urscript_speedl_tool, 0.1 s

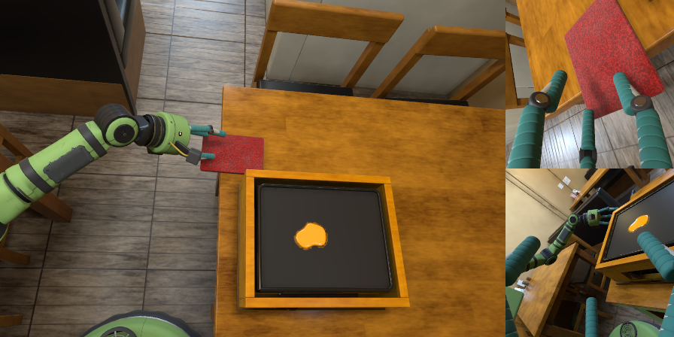R 295 516 -97, -53 7 84, 82 29 49, 102. L 15 732 352, 77 61 21, -4 36 -93, 56. Camera 773, 14 92 36, 99 -15 0

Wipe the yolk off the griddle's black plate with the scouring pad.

speedl(in_tool([0.000, 0.000, 0.000, 0.00, 0.00, 0.00]), a=5) # right
rq_move(0) # right
speedl(in_tool([-0.050, 0.027, -0.065, -0.12, 0.47, 0.31]), a=5) # left
rq_move(116) # left
